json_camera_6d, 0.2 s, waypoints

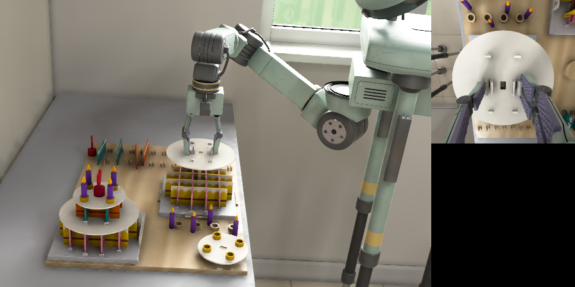R -34 6 1411, -8 90 43, -100 -6 -5, 56. Camera 1570, 7 -90 -43
{"arm": {"position": [-0.034, 0.006, 1.411], "rotation": [0.018, 0.429, -0.903, -0.997, -0.062, -0.049], "gripper": 0.056}}

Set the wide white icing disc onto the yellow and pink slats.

{"arm": {"position": [-0.034, 0.015, 1.414], "rotation": [0.024, 0.431, -0.902, -0.997, -0.061, -0.055], "gripper": 0.055}}
